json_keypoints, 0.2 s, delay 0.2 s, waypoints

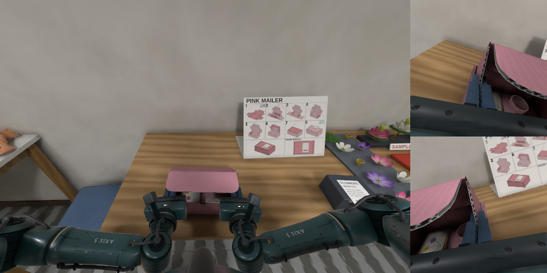R 438 -107 108, 98 -5 -19, -5 -100 -2, 2. L 443 106 111, 98 1 -19, 3 -100 6, 2. Base. Camera 116 -1 558, 80 -1 -60, -2 -100 0
{"right": {"points": [320.1, -101.7, 130.7, 438.3, -96.3, 108.1, 437.2, -118.3, 107.7]}, "left": {"points": [324.9, 104.1, 134.6, 442.9, 94.8, 112.1, 442.3, 116.8, 110.7]}, "base": [0.0, 0.0, 0.000]}

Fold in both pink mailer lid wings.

{"right": {"points": [318.5, -101.5, 130.2, 436.6, -95.7, 107.5, 435.8, -115.7, 107.1]}, "left": {"points": [329.9, 107.3, 132.9, 447.4, 85.8, 109.1, 447.4, 127.9, 108.0]}, "base": [0.4, 0.1, 0.000]}
